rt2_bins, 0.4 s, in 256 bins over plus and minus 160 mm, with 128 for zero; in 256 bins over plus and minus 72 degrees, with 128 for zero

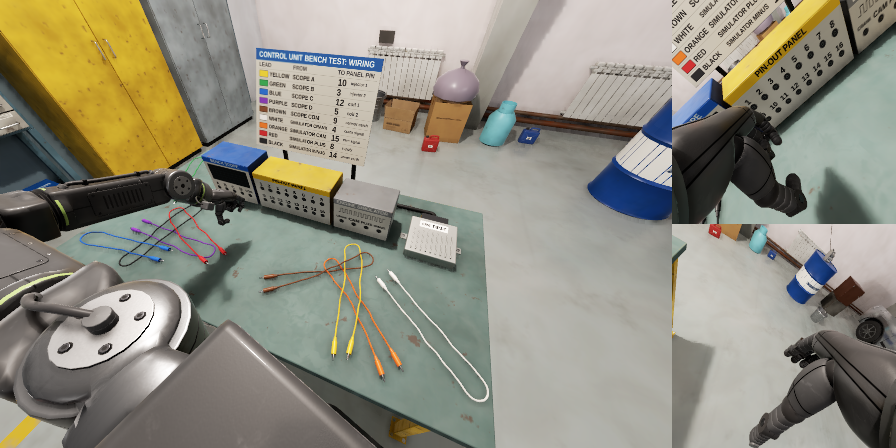R 336 -483 321, 0 3 -100, 97 -24 -1, 81, tips 13 -10 103, 18 89 104, 3 90 105, -11 90 102, -24 88 86. L 356 583 113, 0 -7 -100, -99 -17 1, 25, tips 14 -13 91, 13 -64 92, 5 -37 63, -8 -33 56, -18 -32 50. Base. Head 35 46. Camera 116 47 604, 57 40 -72, 57 -82 0

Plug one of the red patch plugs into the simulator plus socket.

0 152 127 56 129 127 109 0 128 128 128 128 128 128 128 128 128 128 128 128 128 128 128 118 156 78 127 127 107 198 128 128 128 128 131 128 128 128 128 128 128 128 128 128 128 128 128 128 128 128
